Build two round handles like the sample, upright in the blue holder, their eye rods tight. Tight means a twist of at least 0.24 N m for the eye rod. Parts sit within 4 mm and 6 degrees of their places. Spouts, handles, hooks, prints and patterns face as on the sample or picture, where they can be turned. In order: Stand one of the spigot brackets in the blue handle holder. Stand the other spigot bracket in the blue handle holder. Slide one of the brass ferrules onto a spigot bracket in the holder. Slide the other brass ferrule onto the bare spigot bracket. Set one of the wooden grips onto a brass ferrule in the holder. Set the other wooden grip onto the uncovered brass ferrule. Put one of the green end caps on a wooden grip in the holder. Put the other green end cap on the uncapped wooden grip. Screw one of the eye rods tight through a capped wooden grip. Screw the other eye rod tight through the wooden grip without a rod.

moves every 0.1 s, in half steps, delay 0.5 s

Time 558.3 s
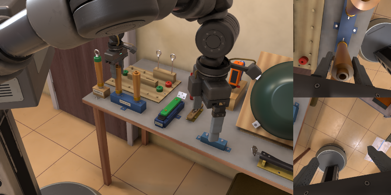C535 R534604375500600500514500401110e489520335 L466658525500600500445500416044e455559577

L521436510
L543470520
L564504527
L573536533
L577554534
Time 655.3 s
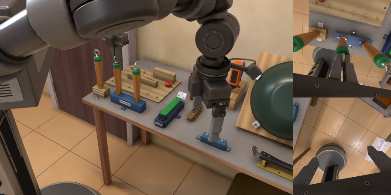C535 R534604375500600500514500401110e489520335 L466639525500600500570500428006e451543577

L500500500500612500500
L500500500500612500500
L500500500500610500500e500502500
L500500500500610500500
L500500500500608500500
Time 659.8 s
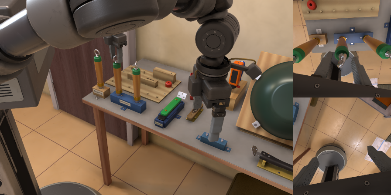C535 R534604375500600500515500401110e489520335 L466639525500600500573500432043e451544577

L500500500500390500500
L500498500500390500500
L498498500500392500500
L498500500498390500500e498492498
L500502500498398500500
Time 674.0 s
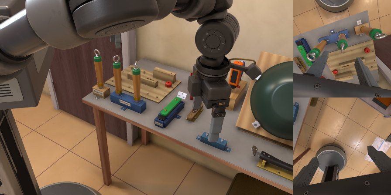C535 R534604375500600500514500401110e489520335 L466619525500600500457500590060e442530578

hold
hold
hold
hold
hold
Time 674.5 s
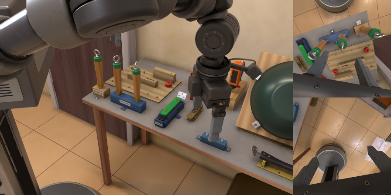C535 R534604375500600500515500401110e489520335 L466618525500600500457500590060e443530578

hold
hold
hold
hold
hold
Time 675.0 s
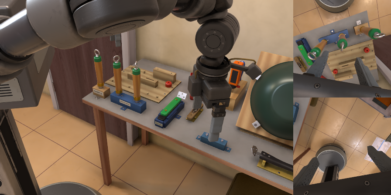C535 R534604375500600500515500401110e489520335 L466618525500600500457500590060e443530578

hold
hold
hold
hold
hold
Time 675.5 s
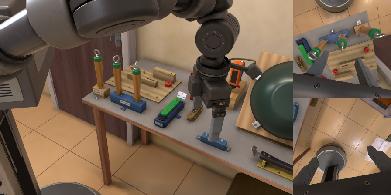C535 R534604375500600500515500401110e489520335 L466618525500600500457500590060e443530578

done
